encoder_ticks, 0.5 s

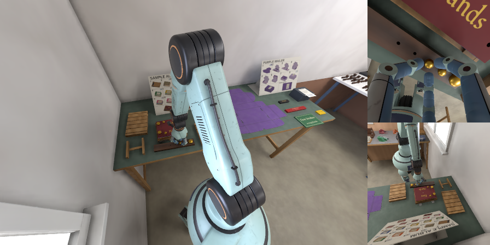R joints 17 30 127 6 17 93, 352 -116 40, 0 0 -100, -43 -90 0, 21, tips 0 -18 146, 16 10 147, -16 9 146. Torso joints 302. Base. Head -43 50. Camera 27 157 731, 47 -45 -76, -69 -73 0
2246,2391,3496,2116,2244,3103,21,0,-18,146,16,10,147,-16,9,146,302,0,0,2048,1554,2612

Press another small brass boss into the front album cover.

2245,2415,3492,2123,2223,3096,21,0,-18,146,16,10,147,-16,9,146,302,0,0,2048,1556,2612
